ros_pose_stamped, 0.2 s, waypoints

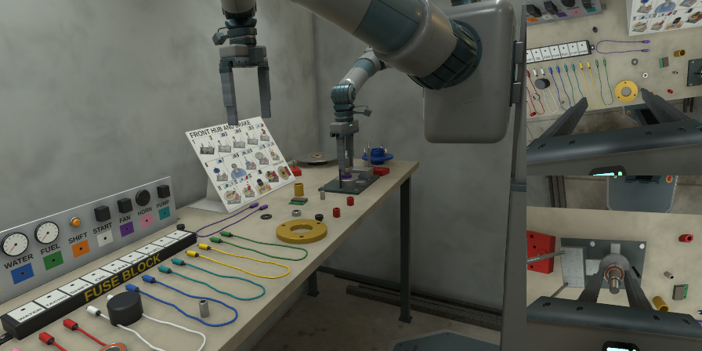R 445 -187 75, 0 0 -100, 11 99 0, 46. L 481 312 319, 0 0 -100, 0 -100 0, 128. Base. Camera -67 1048 394, 57 -79 -24, -82 -56 -9
right_pose: {position: {x: 0.4445, y: -0.1871, z: 0.0751}, orientation: {x: 0.054, y: 0.999, z: -0.001, w: 0.001}}
right_gripper: {position: 0.0459}
left_pose: {position: {x: 0.4813, y: 0.3121, z: 0.3193}, orientation: {x: -1.000, y: -0.001, z: 0.001, w: 0.000}}
left_gripper: {position: 0.1280}
base: {forward: 0.0000, left: 0.0000, turn_left: 0.000}

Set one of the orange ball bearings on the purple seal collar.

right_pose: {position: {x: 0.4441, y: -0.1867, z: 0.0602}, orientation: {x: 0.054, y: 0.999, z: -0.001, w: -0.002}}
right_gripper: {position: 0.0360}
left_pose: {position: {x: 0.4817, y: 0.3124, z: 0.3193}, orientation: {x: -1.000, y: 0.000, z: 0.001, w: 0.001}}
base: {forward: -0.0002, left: -0.0002, turn_left: 0.000}
